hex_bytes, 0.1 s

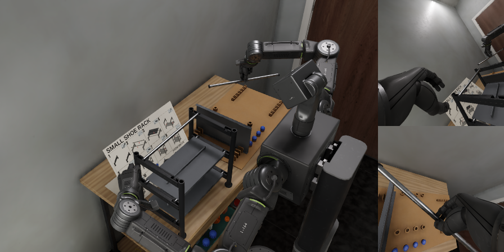R 264 1064 1510, 7 98 -18, -23 19 96, 7, tips 12 32 103, 18 51 106, 4 51 107, -8 34 55, -18 33 50. L -159 965 822, 12 73 67, 21 64 -74, 31, tips 8 -18 104, 18 -61 105, 4 -62 105, -8 -34 56, -18 -33 50. Base. Camera 1407, 0 67 74, 100 0 0

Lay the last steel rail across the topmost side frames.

8D77207E27FD7C7766FFF8008008008008008008008008008008008008008008008008008008008008009EE800800800800800800800800800800800800800800800800800800
